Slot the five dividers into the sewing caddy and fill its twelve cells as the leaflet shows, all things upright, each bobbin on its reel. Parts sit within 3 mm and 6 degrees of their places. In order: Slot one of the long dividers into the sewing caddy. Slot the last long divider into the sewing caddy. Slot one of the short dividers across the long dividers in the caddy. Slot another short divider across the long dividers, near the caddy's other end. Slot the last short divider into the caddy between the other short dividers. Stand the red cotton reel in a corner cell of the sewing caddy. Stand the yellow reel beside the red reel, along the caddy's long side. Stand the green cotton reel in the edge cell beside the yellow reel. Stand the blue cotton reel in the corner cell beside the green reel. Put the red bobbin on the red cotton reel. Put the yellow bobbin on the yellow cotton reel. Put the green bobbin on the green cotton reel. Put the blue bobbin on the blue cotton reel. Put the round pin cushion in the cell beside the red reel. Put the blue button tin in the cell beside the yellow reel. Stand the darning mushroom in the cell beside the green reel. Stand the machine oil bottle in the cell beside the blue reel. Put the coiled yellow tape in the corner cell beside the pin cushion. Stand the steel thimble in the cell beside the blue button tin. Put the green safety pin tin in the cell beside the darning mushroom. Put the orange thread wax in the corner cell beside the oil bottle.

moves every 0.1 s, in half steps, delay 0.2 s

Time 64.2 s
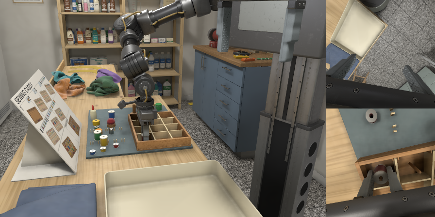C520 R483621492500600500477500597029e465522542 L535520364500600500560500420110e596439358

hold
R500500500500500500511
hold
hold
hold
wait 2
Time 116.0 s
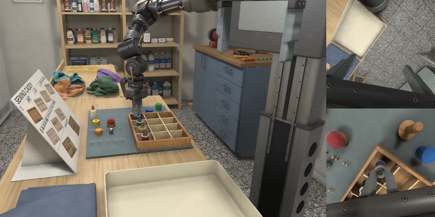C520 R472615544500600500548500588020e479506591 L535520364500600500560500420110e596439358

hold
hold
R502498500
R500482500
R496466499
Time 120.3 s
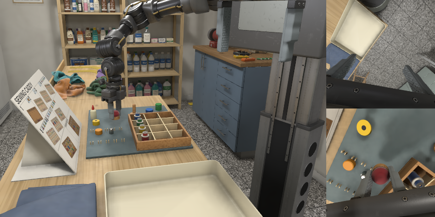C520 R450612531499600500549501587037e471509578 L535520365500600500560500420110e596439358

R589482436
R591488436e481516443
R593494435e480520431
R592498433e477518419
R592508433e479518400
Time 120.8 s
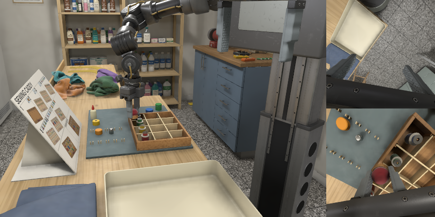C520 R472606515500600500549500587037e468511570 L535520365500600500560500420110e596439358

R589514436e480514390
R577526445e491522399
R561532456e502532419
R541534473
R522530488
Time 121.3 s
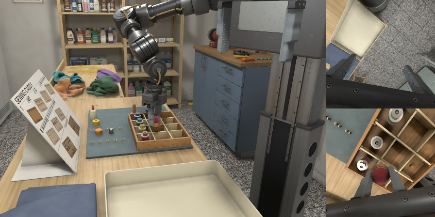C520 R494608499500600500549500587037e463516546 L535520364500600500560500420110e596439358

R508520498
hold
hold
hold
R500510500
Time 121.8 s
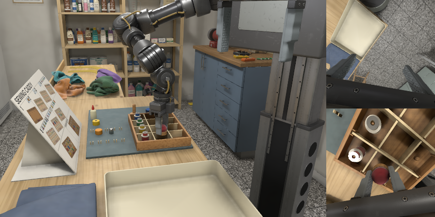C520 R499614495500600500549500587037e465521540 L535520365500600500560500420110e596439358

R500520502
R500530502
R500534502
R500532500
R500522500
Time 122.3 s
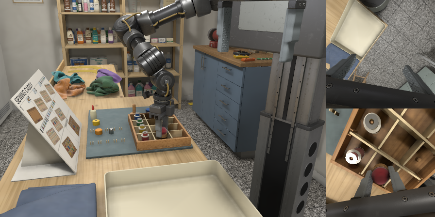C520 R499617495500600500549500587037e466524540 L535520364500600500560500420110e596439358

R500512500
R500506500500500500510
R500502500500500500506
hold
hold
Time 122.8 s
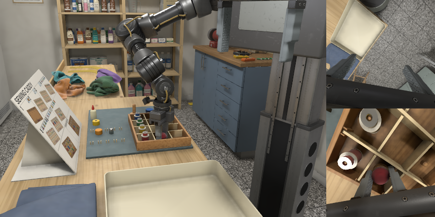C520 R499623495500600500549500587040e467527541 L535520364500600500560500420110e596439358

hold
hold
R500498500
R500484500
R500466502
R499448504
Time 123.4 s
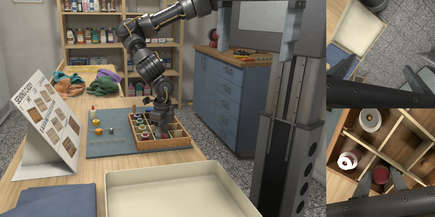C520 R499623495500600500549500587043e467527541 L535520364500600500560500420110e596439358

R497440513
R491448539
R485462570
R481478596e504462604
R478486607500500500512
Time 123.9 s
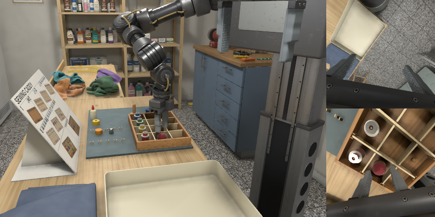C520 R499611499500600500549500587043e464520544 L536520364500600500560500420110e596439358

R477492611
R477496611
R476500609
R477504611
R477506611
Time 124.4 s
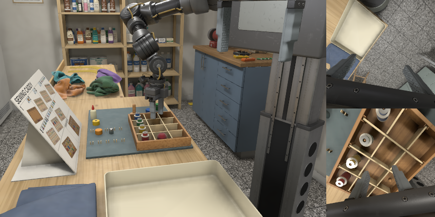C520 R493608524500600500549500587055e469511574 L535520365500600500560500420110e596439358

R476508609
R476510609
R478512607
R479514596
R483514581
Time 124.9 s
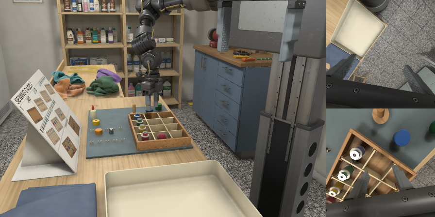C520 R488609552500600500549500587055e485500600 L535520365500600500560500420110e596439358

R488516557
R492516535
R496510516
hold
hold
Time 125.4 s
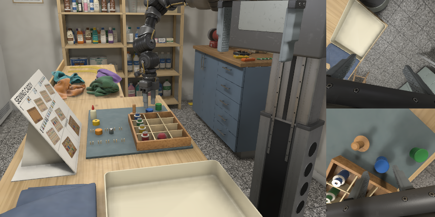C520 R484613570500600500549500587055e492495608 L536520365500600500560500420110e596439358

hold
hold
R500510500
R500520500
R502530500
R500532500
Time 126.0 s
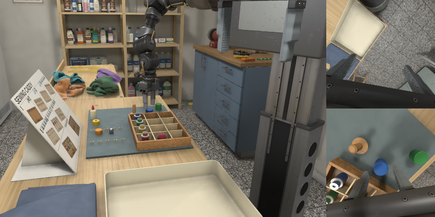C520 R484615570500600500549500587055e492495608 L536520364500600500560500420110e596439358

R500528498
R500522500
R501514498
R500506502
hold
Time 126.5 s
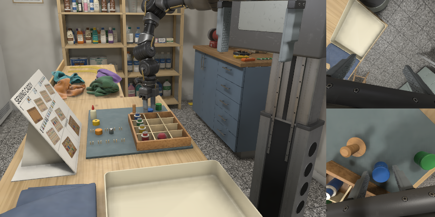C520 R484622570500600500549500587055e489499605 L535520364500600500560500420110e596439358

hold
R500500500500498500460
R500500500500498500460
R502500500500500500460
R502500500500500500460
R500500500500500500490
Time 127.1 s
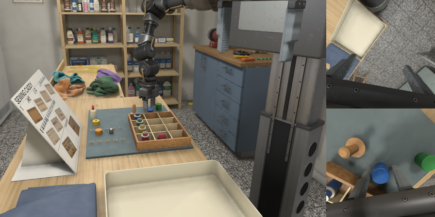C520 R484622570500600500548500588045e489500605 L535520364500600500560500420110e596439358

R500500500500500500490
R500496500500500500490
R500482498
R500464494
R505442478
R509426456
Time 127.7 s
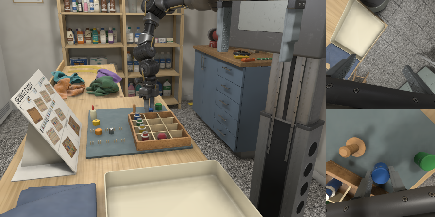C520 R484622570500600500548500588037e490499605 L535520364500600500560500420110e596439358

R516430432
R518446411
R521466396e447530445
R521482389
R521494387
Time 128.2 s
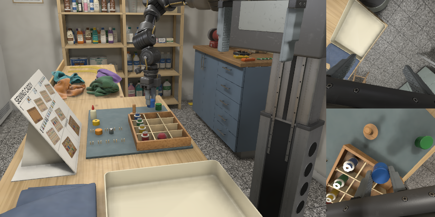C520 R486606558499600500548501588037e489496606 L536520365500600500560500420110e596439358

R523504389
R526512390
R524518393
R521524406
R517528421e472536400
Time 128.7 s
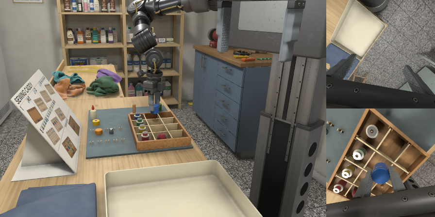C520 R492604530500600500548500588037e473508582 L535520364500600500560500420110e596439358

R513528447
R507524469
R503514489
R501506496
hold
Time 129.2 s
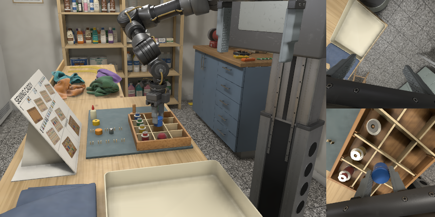C520 R495611513500600500548500588037e466517561 L535520364500600500560500420110e596439358

hold
hold
R500508502
R501520504
R500532502
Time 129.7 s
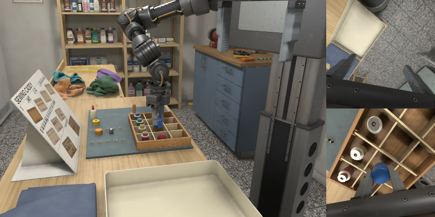C520 R495612513500600500548500588037e466517560 L535520364500600500560500420110e596439358

R500534500
R500530500
R500522500
R500514500
R500506500500500500510
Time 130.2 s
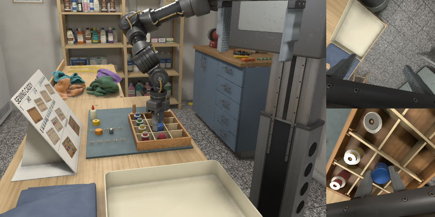C520 R495619513500600500548500588037e468521561 L535520364500600500560500420110e596439358

R500502500500500500505
hold
hold
R500496500
R500480500
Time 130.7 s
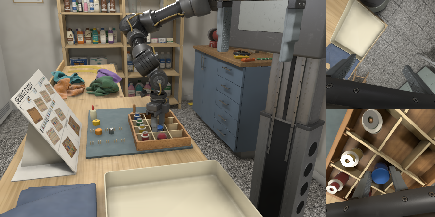C520 R495621513500600500548500588042e468522561 L535520364500600500560500420110e596439358

R499462502
R492448517
R482446535
R467454566
R452464589500500500489
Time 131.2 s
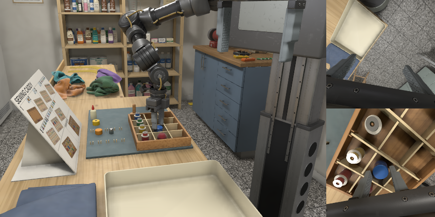C520 R495614514500600500548500588042e467519562 L535520364500600500560500420110e596439358

R446474605
R444480605
R444488605
R442490606500502500500
R442496606
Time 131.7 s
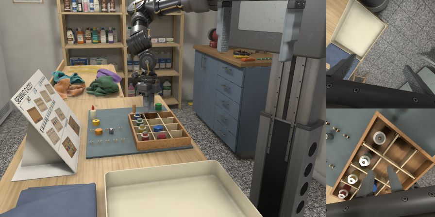C520 R484606535500600500548500588031e475505587 L535520365500600500560500420110e596439358

R444498605
R449504598
R455508584
R468512560
R479512538
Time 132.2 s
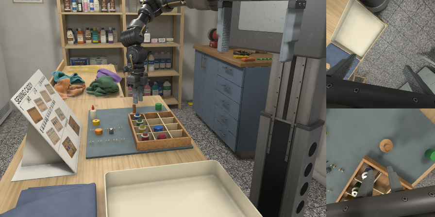C520 R470605561500600500549500587031e488495604 L536520364500600500560500420110e596439358

R490508517
hold
hold
hold
hold
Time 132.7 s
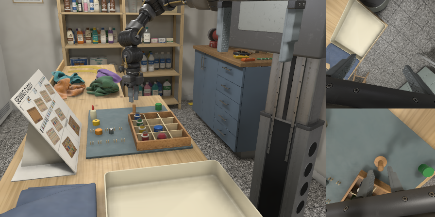C520 R465607570500600500549500587031e490494606 L535520364500600500560500420110e596439358

hold
R502500500
hold
R502500500
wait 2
R500512498
R498526499
R498540500
R500542502
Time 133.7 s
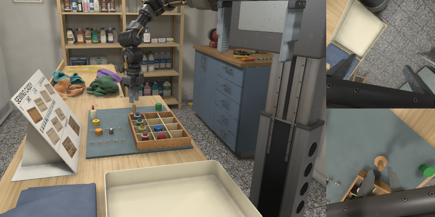C520 R465609570500600500549500587031e490495606 L536520364500600500560500420110e596439358

R500538500
R500528500500500502500
R500516500
R502506500
hold
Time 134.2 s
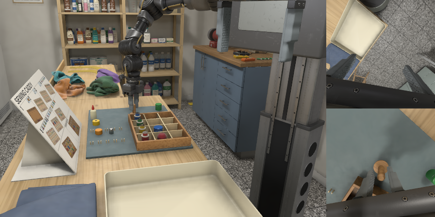C520 R465618570500600500549500587031e487499603 L535520364500600500560500420110e596439358

R500500500
R500500500500500500469
hold
hold
hold
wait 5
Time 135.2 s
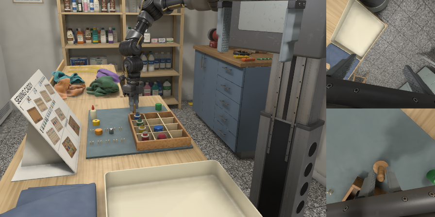C520 R465618570499600500549500587026e487500602 L535520364500600500560500420110e596439358

hold
R500490500
R502474500
R508450490
R518428475
R531422453
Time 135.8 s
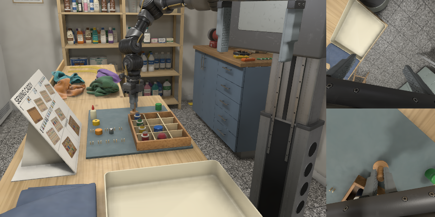C520 R465616570499600500549500587015e487499603 L535520364500600500560500420110e596439358

R545436433
R555458416
R563478406e461520460
R564496403e447530439
R562510404e439536423
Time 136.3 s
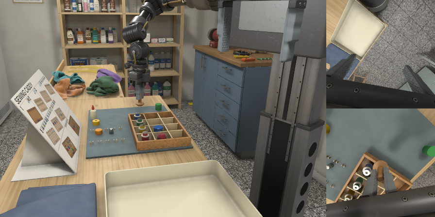C520 R475600555499600500549501587015e488495605 L536520365500600500560500420110e596439358

R560522412e444548417
R553528425e454552419
R541532444e467544434
R524530465
R512522482
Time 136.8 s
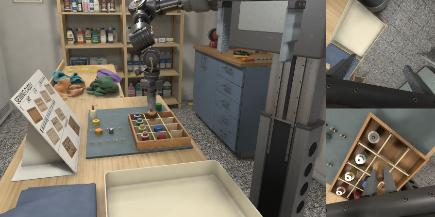C520 R489604533499600500549500587015e475505587 L535520364500600500560500420110e596439358

R505512495
hold
hold
R500498500
hold
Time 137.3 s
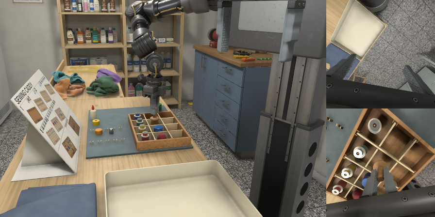C520 R492608530499600500549500587015e472509581 L535520365500600500560500420110e596439358

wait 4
R500510502
R500520502
R500530502
R500534500
R500532502
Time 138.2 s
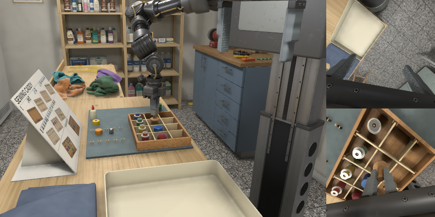C520 R492609530500600500549500587015e473510581 L536520364500600500560500420110e596439358

R500524500
R500514500
R500506500500500500510
hold
hold
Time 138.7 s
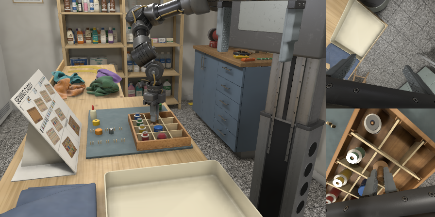C520 R491616530500600500549500587015e473514580 L535520364500600500560500420110e596439358

hold
R502498500
R500482500
R498466500
R493450504
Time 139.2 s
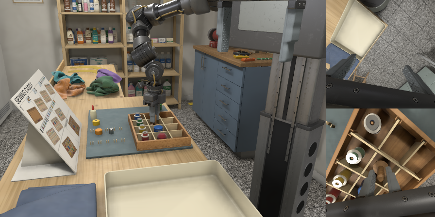C520 R491616530500600500549500587025e473514580 L535520364500600500560500420110e596439358

R481444507
R453452518
R425464529
R407476538
R397482541500500500519
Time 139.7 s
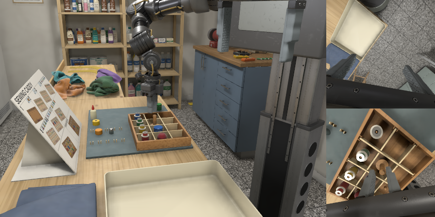C520 R489606531500600500549500587025e474507584 L536520364500600500560500420110e596439358

R395490541
R393492540
R394496539e498486500
R393498540e491490490
R393502540
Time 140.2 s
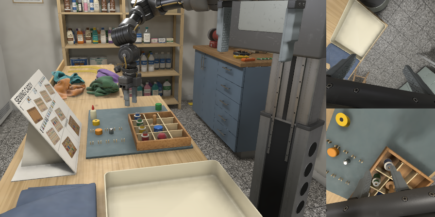C520 R462601542500600500549500587044e477500592 L535520365500600500560500420110e596439358

R395504541
R395506541
R397506541
R408510534
R423512528
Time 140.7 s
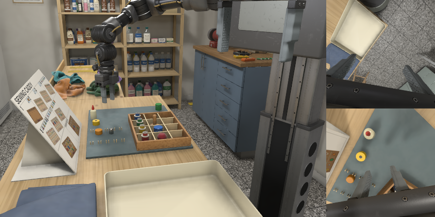C520 R436602552500600500549500587044e474500587 L535520365500600500560500420110e596439358

R445514520
R465514515
R484510508
hold
hold
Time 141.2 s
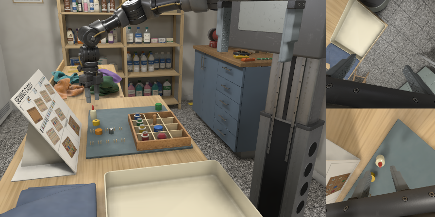C520 R418605559500600500549500587044e469504576 L535520364500600500560500420110e596439358

hold
R501514498
R503530497500498500500
R503544497
R500548500
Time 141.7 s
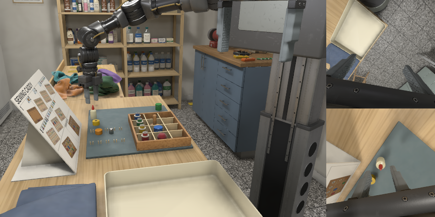C520 R418606559499600500549500587044e468505575 L536520364500600500560500420110e596439358

R500548500
R500544500
R502538500
R500530500
R500518500
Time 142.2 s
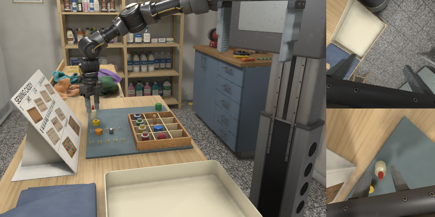C520 R418617559500600500548500588044e468512569 L535520364500600500560500420110e596439358

R500508500
hold
R500500500
R500500500500500500460
R500500500500500500460
R500500500500500500460
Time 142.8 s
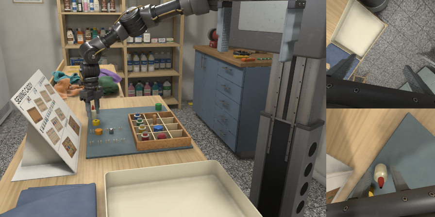C520 R418622559500600500548500588044e468516567 L535520364500600500560500420110e596439358

R500500500500500500460
R500498500500500500473
hold
R502490500
R506476499
